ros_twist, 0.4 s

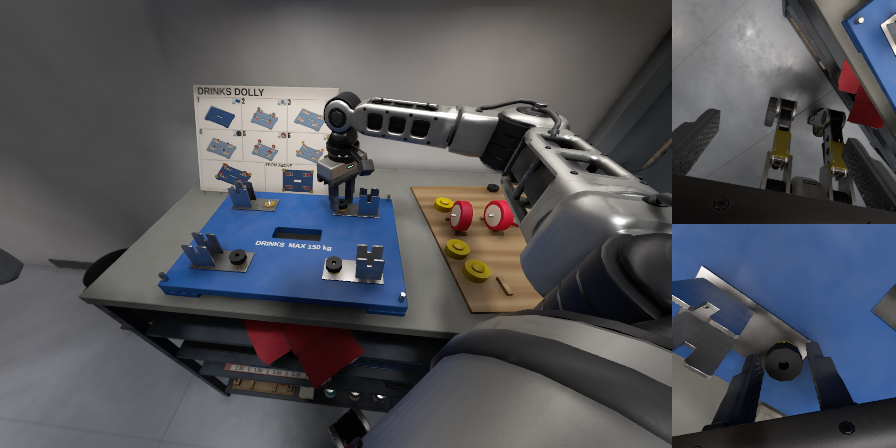R 478 -313 923, 0 0 -100, -16 99 0, 40. L 359 179 1108, 0 0 -100, 0 -100 0, 110. Base. Head -34 42. Camera 109 -47 1257, 62 -42 -67, -56 -83 0

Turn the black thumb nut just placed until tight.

right_twist: {linear: {x: -0.001, y: 0.000, z: 0.001}, angular: {x: 0.00, y: 0.00, z: 0.00}}
right_gripper: {position: 0.000}
left_twist: {linear: {x: 0.000, y: 0.000, z: 0.000}, angular: {x: 0.00, y: 0.00, z: 0.00}}
left_gripper: {position: 0.110}
cmd_vel: {linear: {x: 0.000, y: 0.000}, angular: {z: 0.000}}
head: {pan: 0.00, tilt: 0.00}
